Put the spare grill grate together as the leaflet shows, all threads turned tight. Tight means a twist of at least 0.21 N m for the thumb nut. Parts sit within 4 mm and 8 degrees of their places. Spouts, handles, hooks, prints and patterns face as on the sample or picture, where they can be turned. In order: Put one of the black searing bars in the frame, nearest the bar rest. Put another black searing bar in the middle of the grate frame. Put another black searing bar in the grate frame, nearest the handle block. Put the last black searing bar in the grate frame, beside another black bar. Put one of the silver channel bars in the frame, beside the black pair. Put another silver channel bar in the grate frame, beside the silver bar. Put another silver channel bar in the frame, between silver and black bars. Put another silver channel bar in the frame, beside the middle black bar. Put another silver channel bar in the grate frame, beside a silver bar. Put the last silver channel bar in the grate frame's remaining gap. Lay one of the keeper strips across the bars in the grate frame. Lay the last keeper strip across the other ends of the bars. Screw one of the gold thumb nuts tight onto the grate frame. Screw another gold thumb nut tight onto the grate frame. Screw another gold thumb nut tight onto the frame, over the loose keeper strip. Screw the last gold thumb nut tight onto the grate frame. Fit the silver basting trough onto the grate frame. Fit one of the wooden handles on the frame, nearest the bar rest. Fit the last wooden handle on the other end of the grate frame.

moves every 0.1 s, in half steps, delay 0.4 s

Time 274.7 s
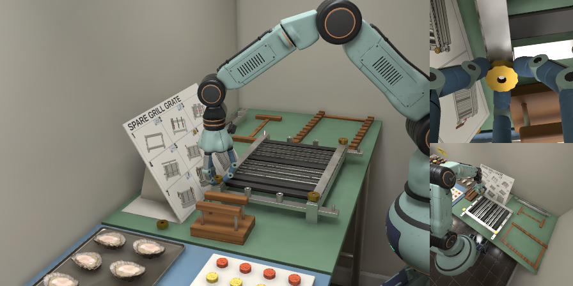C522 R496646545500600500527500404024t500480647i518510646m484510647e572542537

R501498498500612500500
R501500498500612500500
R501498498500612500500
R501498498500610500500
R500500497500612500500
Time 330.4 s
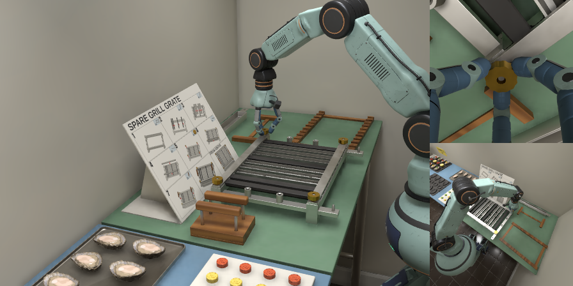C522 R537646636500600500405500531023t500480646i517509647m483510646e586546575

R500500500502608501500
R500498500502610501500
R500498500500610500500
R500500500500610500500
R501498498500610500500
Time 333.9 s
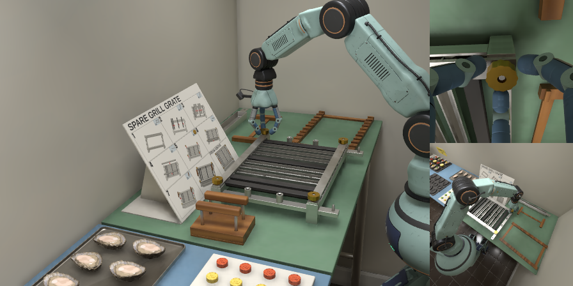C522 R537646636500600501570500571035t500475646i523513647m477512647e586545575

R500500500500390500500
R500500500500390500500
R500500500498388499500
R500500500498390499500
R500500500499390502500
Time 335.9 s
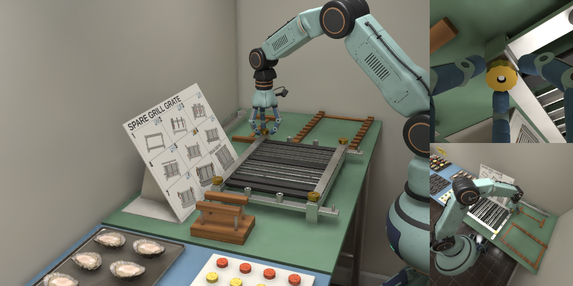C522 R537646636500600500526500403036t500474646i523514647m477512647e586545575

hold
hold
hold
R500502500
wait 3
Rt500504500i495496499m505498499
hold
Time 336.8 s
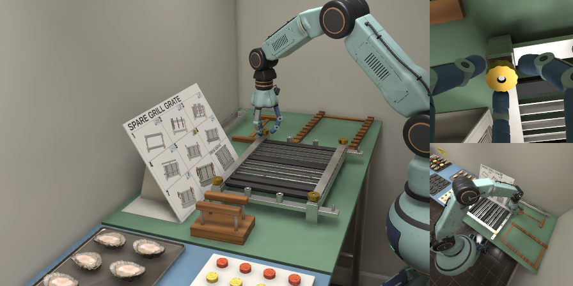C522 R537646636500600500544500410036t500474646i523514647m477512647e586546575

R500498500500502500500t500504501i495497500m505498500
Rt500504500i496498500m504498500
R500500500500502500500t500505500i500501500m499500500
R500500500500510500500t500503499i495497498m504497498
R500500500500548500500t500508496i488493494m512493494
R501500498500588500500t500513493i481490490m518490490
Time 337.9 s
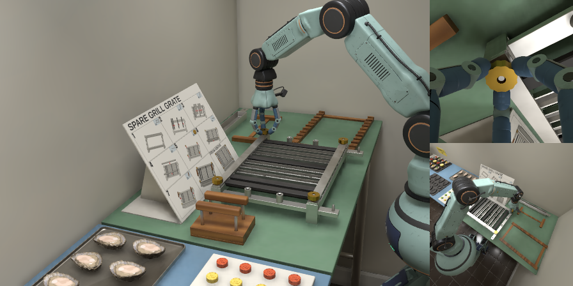C522 R537646636500600500489500401023t500480646i517509646m483510646e586545575

R500498500500612500500
R500498500501612498500
R500500500501612498500
R500500500500612500500
R500500500500610500500
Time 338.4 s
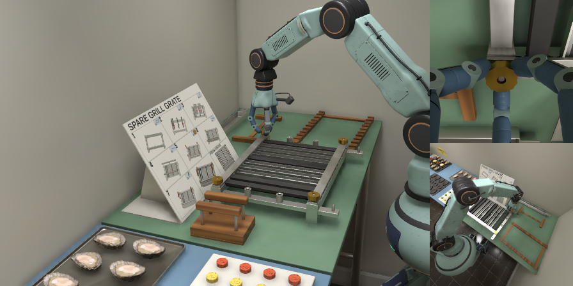C522 R537647636500600500409500459023t500480646i517509646m483510646e586546575

R500500500500610500500
R500500500500610500500
R500498500500610500500
R500500500500612500500
R500500500503610500500
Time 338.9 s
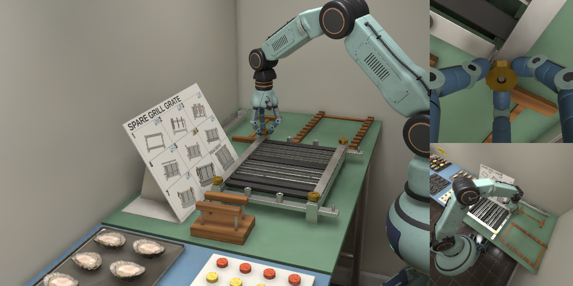C522 R537647636500600500419500559023t500480646i517509646m483510646e586546575

R500498500501610498500i481492490
R500500500500610500500
R500500500500612500500
R500498500500612500500
R500500500500610500500
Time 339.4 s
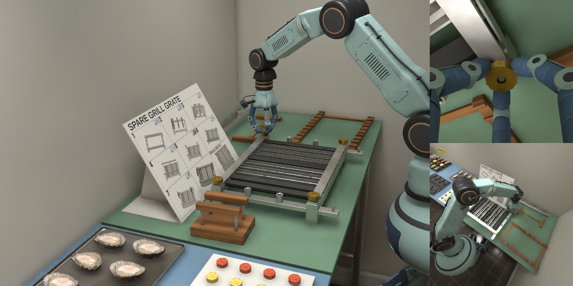C522 R537647636500600500510500599023t500480646i517509646m483510646e586546575

R500500500503612500500
R500498500501614498500
R500500500500612500500
R500500500500612500500
R501498498501610498500
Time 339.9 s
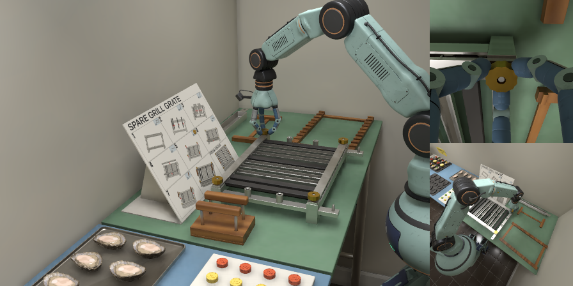C522 R537647636500600500591500542023t500480646i517510646m483510646e586546575

R501500498501602498500
R500500500500566500500
R500498500500522500500
hold
hold
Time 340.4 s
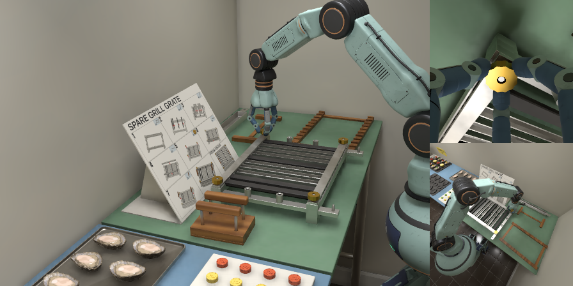C522 R537647636500600500582500443023t500480646i517510646m483510646e586546575

Rt500510495i486493493m513492493
R501500498500492500500t500503499i495498498m505497498
R501500498500454500500t500499500i501501500m499501500
R500500500500414500500t500497500i503502500m498502500
R500500500500396500500t500496500i504502500m497503500
R500500500499394502500
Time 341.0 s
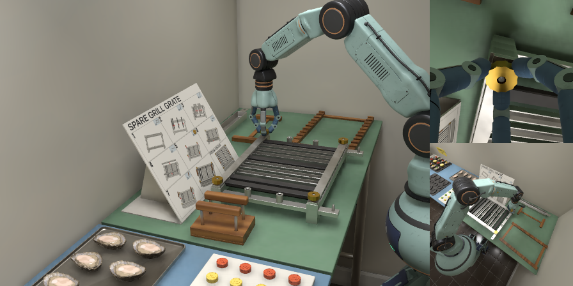C522 R537647636500600500577500436024t500480646i517510646m483510646e586546575

R500500500499392502500
R500500500500392500500m499501500
R500500500500390500500t500499500
R500500500500392500500i501501500m499500500
R500500500500394500500m499500500
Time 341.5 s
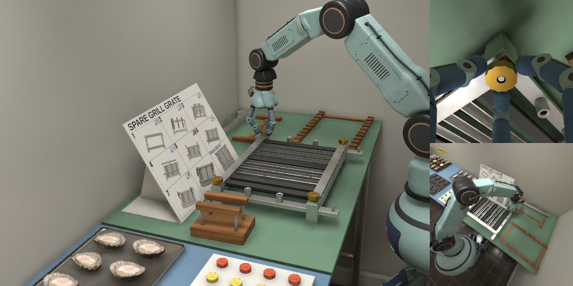C522 R537647636500600500599500514033t500475647i521512647m479512646e586546575

R500500500498392499500
R500500500498390499500
R500500500499394502500
R500500500499392502500
R500500500500392500500
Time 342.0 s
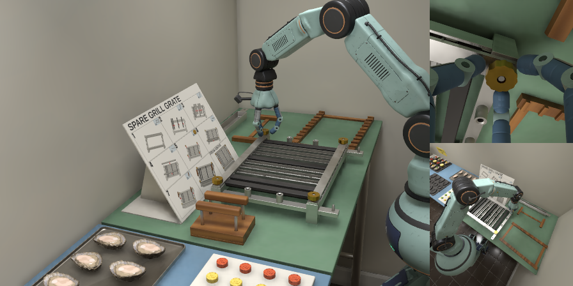C522 R537647636500600501540499592035t500474647i522513647m478513646e586546575

R500500500500392500500
R500500500500392500500
R500500500500394500500
R500500500498392499500
R500500500498394499500
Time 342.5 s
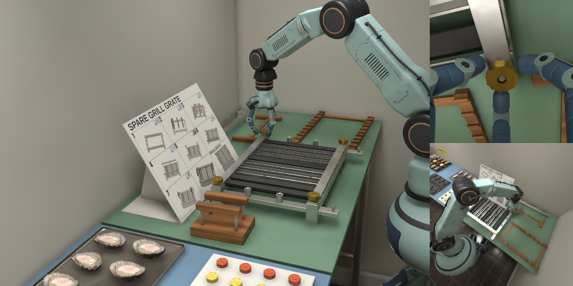C522 R537647636500600500443500582036t500474647i523513647m478513646e586546575

R500500500500394500500
R500500500500394500500
R500500500500398500500
R500500500500438500500
R500500500500478500500
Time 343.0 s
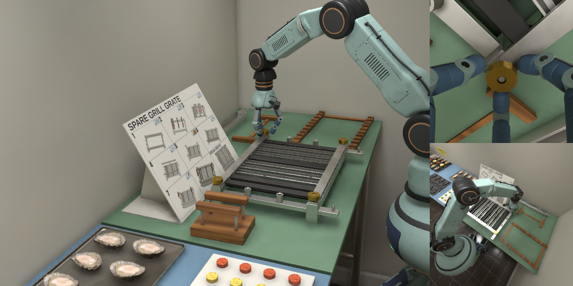C522 R537647636500600500400500495036t500474647i523513647m478513646e586546575

hold
hold
Rt500505500i496497500m504498500
hold
R500500500500502500500t500505500i496497500m504498500
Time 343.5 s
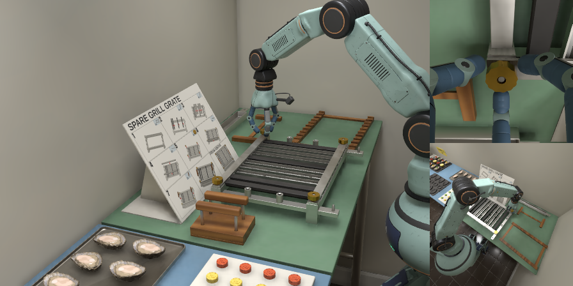C522 R537647636500600501420501440036t500474647i523513647m478513646e586546575

Rt500505500i495497500m504498500
R500500500500502500500t500500499m501500500
R500500500500508500500t500505498i493496497m507496497
R500500500500544500500t500511495i486492492m514492493
R500500500500582500500
R500500500500598500500i487494493m512492493
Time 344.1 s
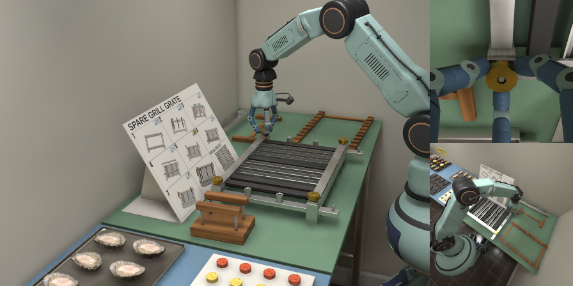C522 R537647636500600501419501441026t500479647i518510647m481511647e586546575

R500500500500602500500t500511495i486494493m513491493
R500500500500604500500t500513494i484493491m515490491
R500498500500604500500t500514494i482491490m516489491
R500498500500602500500t500514493i481491489m517488490
R500500500500604500500
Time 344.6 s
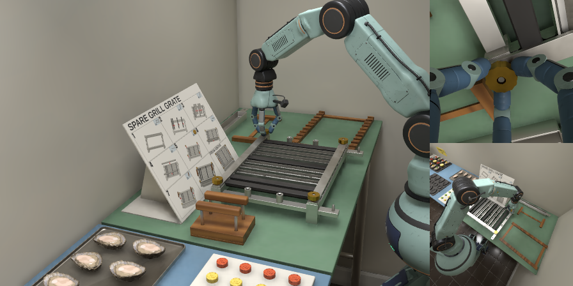C522 R537647636500600500400500498024t500480646i518509646m483511646e586546575

R500498500501604498500i481491490
R500498500501604498500
R500500500502602501500
R500498500502600501500
R500498500500584500500
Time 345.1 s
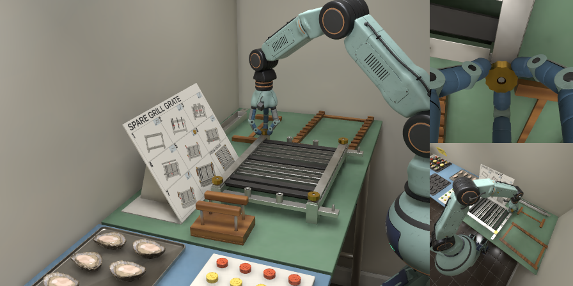C522 R537647636500600500442500581023t500481646i517509646m483511646e585546575

R500500500500566500500
R500498500500558500500
R500498500500556500500
R500498500501554498500t500514494i481492490m516487490
R500498500501550498500
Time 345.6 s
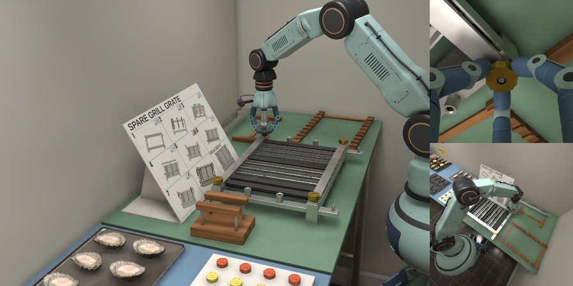C522 R537647636500600500524500597023t500481646i517509646m483511646e586546575

R500498500500532500500
hold
hold
hold
Ri480493490m515485490
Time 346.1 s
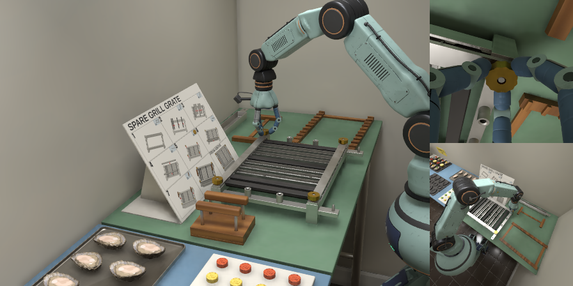C522 R537647636501600500567500574023t500481646i518509646m483511646e585546575

hold
hold
hold
R500496500500522500500
R500496500500544500500
R500498500500550500500i480494490
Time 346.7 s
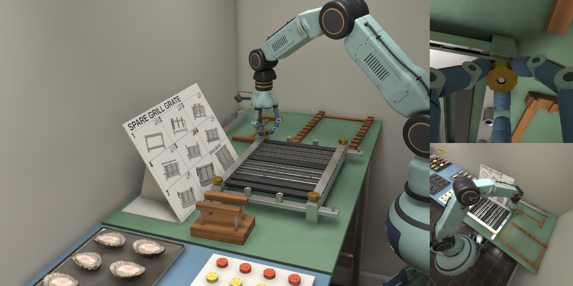C522 R537647636500600500568500573023t500481646i518509646m483511646e585546575

R500498500501552498500
R500496500501552498500
R500498500502552501500i478496489m513483490
R502498501502552501500
R501496498500552500500i478499490m512479490
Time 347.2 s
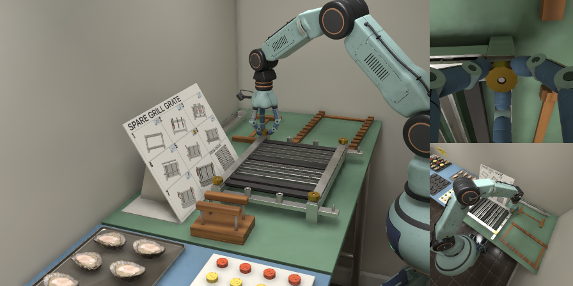C522 R537647636500600500589500546023t500481646i518508646m484512646e585546575

R501498498500552500500
R500498497500548500500i478503490m510476489
R501498496500530500500
R501498496498512499500i478505491m510474489
hold
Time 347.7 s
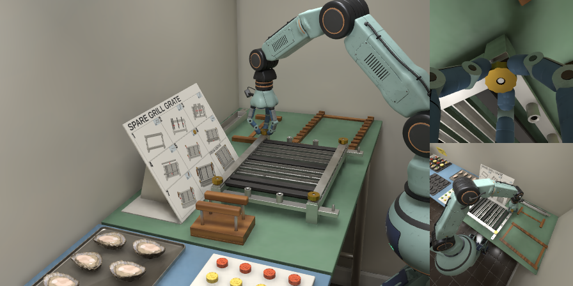C522 R537647636500600500600500500023t500481646i518504645m485515646e586546575

Ri482499492
R500500500500500500500
hold
Ri483496492
hold
R500500500500500500500
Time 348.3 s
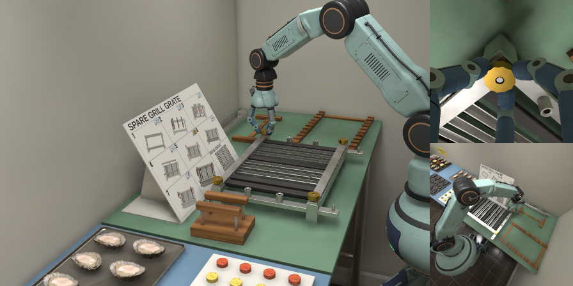C522 R538647636500600500599500487023t500480647i515511645m486514646e586546575

hold
hold
hold
Ri486495493m510478490
R498498499500504500500t500508497i493498497m507491496
R497498497501506498500t500499500i500501500m499500500
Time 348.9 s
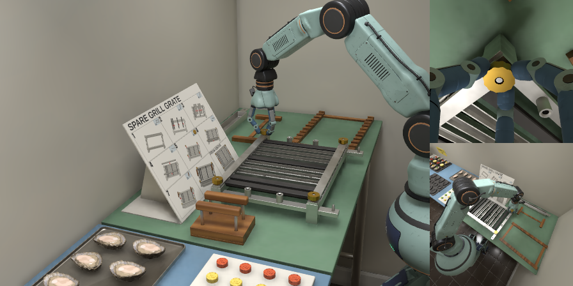C522 R538647636500600500599500488023t500479647i514511645m485514646e586546575

Rt500498500i501502500m497501500
R498496499t500496500i503502500m495500500
R500490497t500496500m496500500
R501480498
R500472500i500501500
R499468502i501501500m499499500
R500468500i502500500m498498500
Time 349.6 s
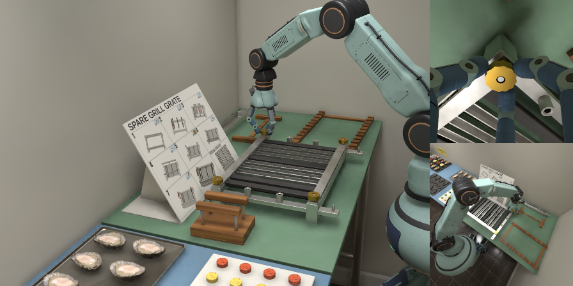C522 R537646636500600501599500486030t500476647i518512646m483516646e586545575

R500470500i503500501
R500480500m498498501
hold
Ri501500500m499499500
Ri501500500
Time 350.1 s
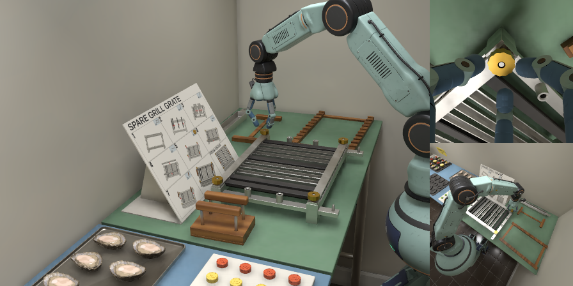C522 R537638636500600501599500486034t500474647i520513646m480515646e588543573

hold
hold
R500502500
hold
R500502500
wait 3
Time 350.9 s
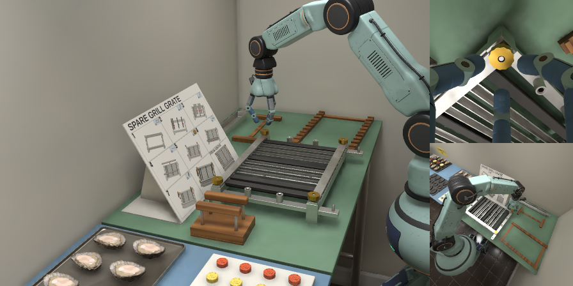C522 R537637636500600501599500486036t500474647i522513647m478513646e588543573

B500499500
B499496500
B497491500
B495486500
B494482500
B493478500
B492474500
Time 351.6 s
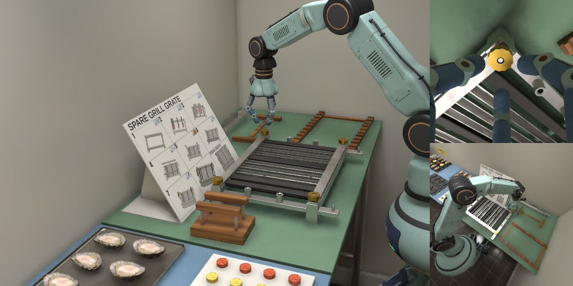C522 R538637637500600501599500486036t500474647i522513647m478513646e588543574

B490471500
B489469499
B489467499
B489464500
B488463500
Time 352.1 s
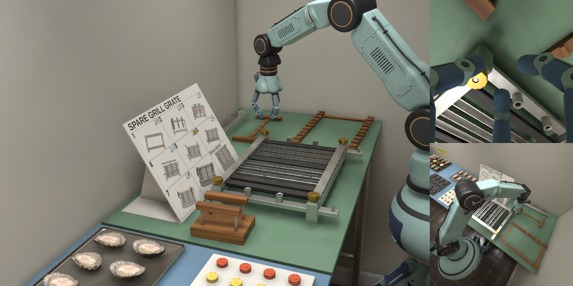C522 R544637649500600501599500486036t500474647i522513647m478513646e594543586

B488463500
B488463500
B488464500
B488464499
B489466499
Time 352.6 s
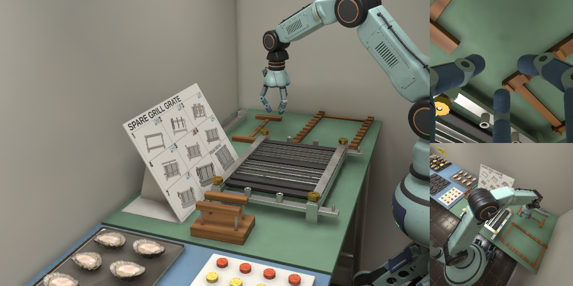C522 R554637668500600501599500486036t500474647i522513647m478513646e604543605

B490468500
B491472500
B492476500
B493479500
B494483500
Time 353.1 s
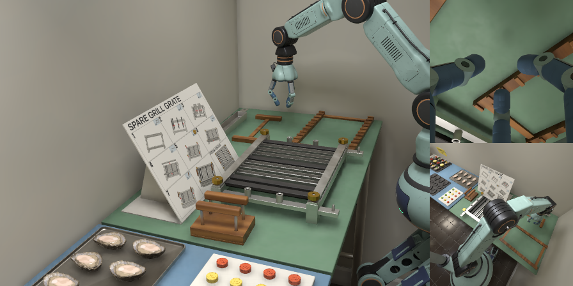C522 R563637686500600501599500485036t500474647i522513647m478513646e613543623

B496487500
B497491500
hold
hold
hold
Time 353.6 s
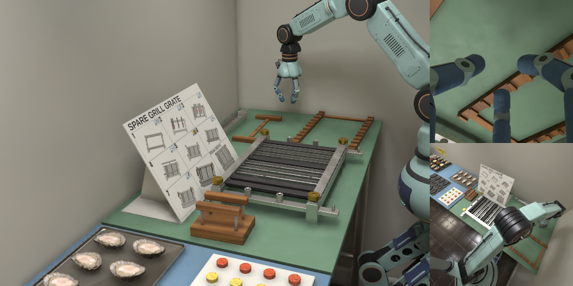C522 R568637696500600500599500485036t500474647i522513647m478513646e618543633

hold
hold
R492502501500488500500t500502500i499499500m501499500
R482504500501472498500t500504499i496497499m504497499
R467506499503452497500t500501500i499500500m500499500
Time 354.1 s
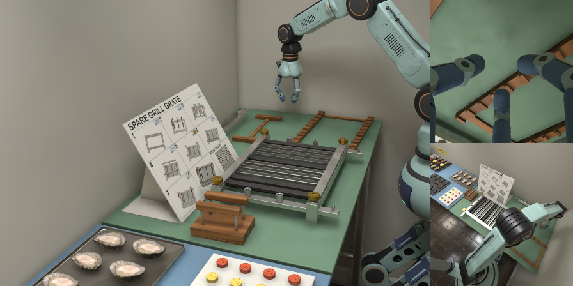C522 R568637697500600501599500485036t500474647i522513647m478513646e618543634

R456508500503434497500t500501500i499500500m500499500
R446512500501420496500i501500500
R440512500501412496500
R440512500503410497500
R439512499504406495500t500499500m500501500
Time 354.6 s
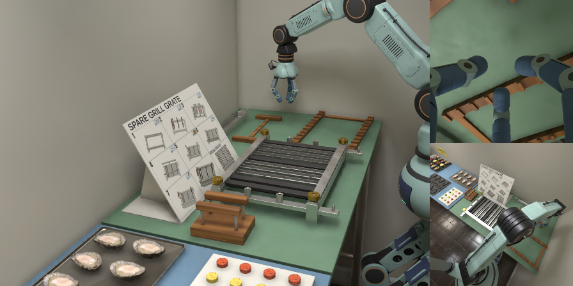C522 R562638697502600502598498520031t500476647i520512646m479512646e615546635

R440512500504408495500
R439512499503408497500
R440512500503408500500
R440514500506408502500
R440514500506410505500
